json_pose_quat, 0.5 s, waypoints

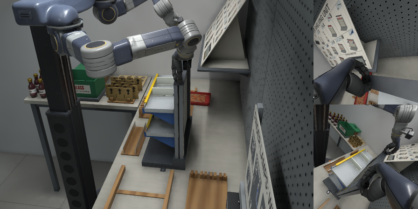R 483 -156 408, 0 -1 -100, -29 96 -1, 22, tips 14 29 124, 24 65 125, 6 67 125, -10 41 57, -21 40 52. L 484 164 408, -1 0 -100, -80 -60 1, 21, tips 16 -29 124, 24 -65 125, 6 -67 125, -10 -40 58, -22 -41 53. Base. Camera 618 -1228 912, -18 85 -50, 98 18 -4
{"right": {"position": [0.483, -0.156, 0.408], "rotation": [0.002, 0.145, -0.989, 0.004], "gripper": 0.022, "thumb": [0.014, 0.029, 0.124], "index": [0.024, 0.065, 0.125], "middle": [0.006, 0.067, 0.125], "ring": [-0.010, 0.041, 0.057], "little": [-0.021, 0.040, 0.052]}, "left": {"position": [0.484, 0.164, 0.408], "rotation": [0.003, 0.895, -0.447, -0.003], "gripper": 0.021, "thumb": [0.016, -0.029, 0.124], "index": [0.024, -0.065, 0.125], "middle": [0.006, -0.067, 0.125], "ring": [-0.010, -0.040, 0.058], "little": [-0.022, -0.041, 0.053]}, "base": [0.000, 0.000, 0.000]}

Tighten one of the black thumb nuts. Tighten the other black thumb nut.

{"right": {"position": [0.482, -0.155, 0.409], "rotation": [-0.001, -0.328, -0.945, 0.001], "gripper": 0.008, "thumb": [0.016, 0.032, 0.123], "index": [0.023, 0.063, 0.125], "middle": [0.006, 0.064, 0.124], "ring": [-0.010, 0.043, 0.056], "little": [-0.021, 0.041, 0.051]}, "left": {"position": [0.483, 0.166, 0.408], "rotation": [0.000, 0.584, -0.812, -0.002], "gripper": 0.006, "thumb": [0.013, -0.042, 0.120], "index": [0.023, -0.059, 0.123], "middle": [0.006, -0.058, 0.122], "ring": [-0.010, -0.043, 0.056], "little": [-0.022, -0.042, 0.051]}}
